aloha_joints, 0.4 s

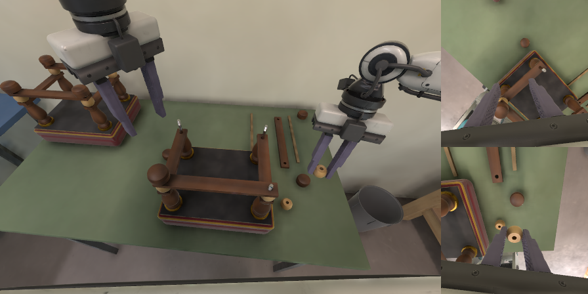R joints 94 59 -98 107 -75 91 -112, 379 -264 135, -24 9 -97, -34 -94 0, 32. L joints 114 36 -93 104 -69 96 -64, 418 142 286, 1 2 -100, 74 -67 -1, 60. Torso joints 377. Base. Camera 145 -2 539, 62 -2 -79, -3 -100 0
[1.988, 0.632, -1.628, 1.817, -1.210, 1.684, -1.118, 0.47, 1.641, 1.027, -1.713, 1.871, -1.317, 1.581, -1.959, 0.25, 0.377, 0.000, 0.000, 0.000]

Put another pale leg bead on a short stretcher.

[1.804, 0.594, -1.730, 1.579, -1.387, 1.549, -1.434, 0.47, 1.770, 0.733, -1.640, 1.600, -1.173, 1.714, -1.882, 0.00, 0.377, 0.000, 0.000, 0.000]
